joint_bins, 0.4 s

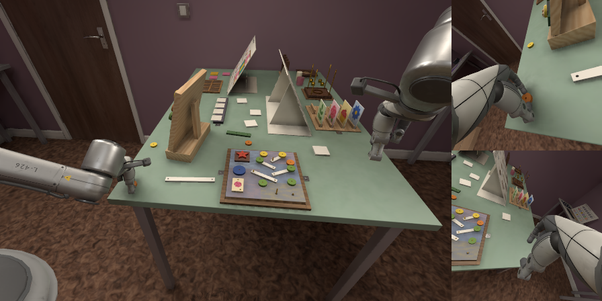R joints 125 57 -110 105 -93 64 -97, 604 -117 242, 0 0 -100, 98 -18 0, 24, tips 15 23 122, 17 79 124, 6 47 80, -11 43 71. L joints 60 102 -99 134 28 -63 119, 470 510 3, 0 0 -100, -71 -70 0, 10, tips 17 -34 122, 18 -73 123, 6 -47 73, -11 -44 65. Torso joints 614. Base. Head 23 37. Camera 134 35 526, 73 31 -61, 39 -92 0

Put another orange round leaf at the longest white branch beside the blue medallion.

128 128 128 128 128 128 128 59 128 128 128 128 128 128 128 128 128 128 128 128 145 128 142 140 157 106 116 0 128 128 128 128 129 127 128 127 125 128 127 126 128 128 128 128 128 128
